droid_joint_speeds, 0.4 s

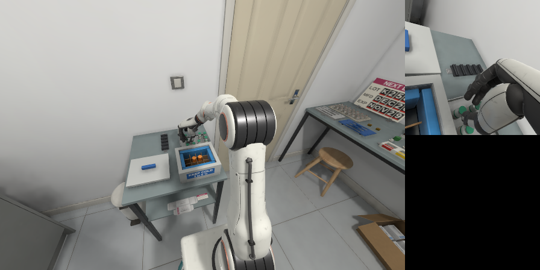R joints 6 22 99 34 49 -95, 682 62 99, 2 3 -100, 71 71 3, 23, tips 21 44 177, 34 89 178, 9 89 178, -14 57 94, -31 56 84. Torso joints 494. Base. Camera 24 135 710, 73 -20 -65, -26 -97 0

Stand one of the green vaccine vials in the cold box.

[0.00, 0.04, 0.01, 0.05, -0.04, -0.05, 0.83, 0.000, 0.000, 0.000, 0.000, 0.000, 0.000, 0.000, 0.000, 0.000, 0.000, 0.000, 0.000, 0.000, 0.000, 0.000, 0.000, 0.000, 0.000, 0.000]
